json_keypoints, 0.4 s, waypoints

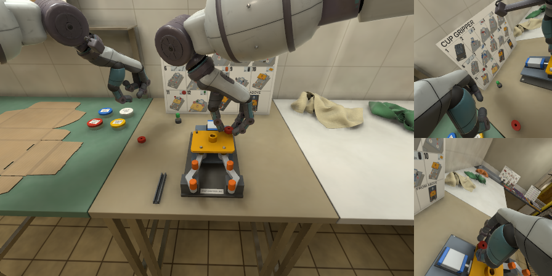R 723 -48 93, 0 0 -100, -9 -100 0, 19, tips 22 37 152, 34 75 155, 9 78 154. L 823 247 124, 0 0 -100, -87 50 0, 8, tips 24 -38 133, 26 -78 136, 8 -54 93. Base. Camera 266 2 391, 80 2 -60, 2 -100 0
{"right": {"points": [723.0, -48.3, 212.9, 724.7, -28.7, 92.9, 721.3, -68.0, 92.9], "thumb": [21.8, 37.0, 152.4], "index": [34.2, 75.2, 154.7], "middle": [8.7, 78.4, 154.4]}, "left": {"points": [823.1, 246.6, 244.1, 811.2, 253.8, 124.1, 835.0, 240.1, 124.1], "thumb": [23.9, -38.2, 133.2], "index": [26.1, -78.1, 135.6], "middle": [8.2, -54.2, 92.9]}, "base": [0.0, 0.0, 0.000]}

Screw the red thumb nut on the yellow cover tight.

{"right": {"points": [722.5, -48.4, 212.9, 724.6, -22.4, 92.9, 720.2, -74.3, 92.9], "thumb": [21.7, 32.2, 152.8], "index": [33.2, 84.0, 154.6], "middle": [8.7, 83.5, 154.3]}, "left": {"points": [822.8, 246.5, 244.5, 810.9, 253.6, 124.5, 834.6, 240.0, 124.5], "thumb": [23.8, -38.1, 133.5], "index": [26.1, -78.3, 135.5], "middle": [8.2, -54.3, 93.1]}}
